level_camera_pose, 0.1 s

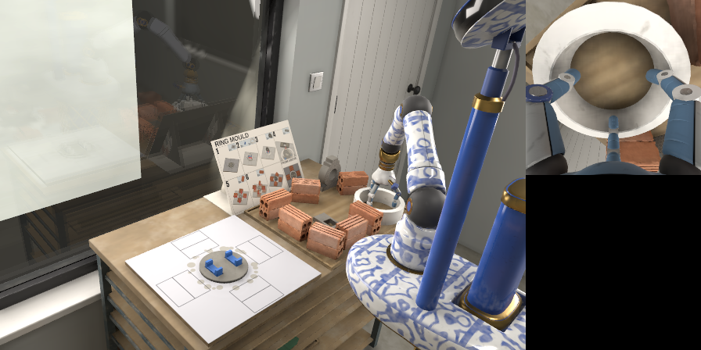R 536 925 1623, 0 100 0, -96 0 29, 104, tips 0 -60 147, 52 30 147, -51 30 147. Base. Camera 984, 3 46 89, 100 -7 0
R634731656500600500404500529104t500500500i500500500m500500500 B500500500

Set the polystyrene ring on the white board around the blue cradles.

R634731656500600500404500529122t500492501i508505500m490505500
